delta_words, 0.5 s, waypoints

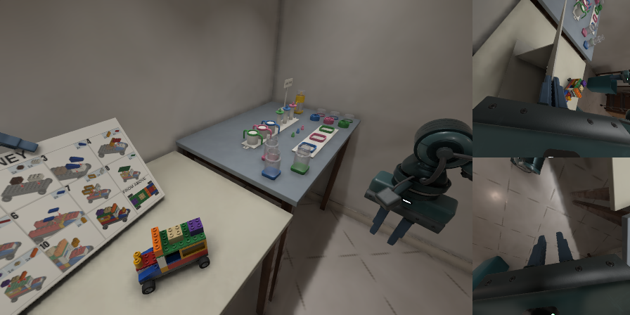R 306 340 249, 0 100 0, -64 0 77, 21. L -482 215 387, 64 66 40, 77 -49 -41, 3. Base. Camera 491, 0 53 85, 100 0 0

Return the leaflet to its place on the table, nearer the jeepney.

R right 0 L right 43 away 46 tipaway 0 open 1 B500500500
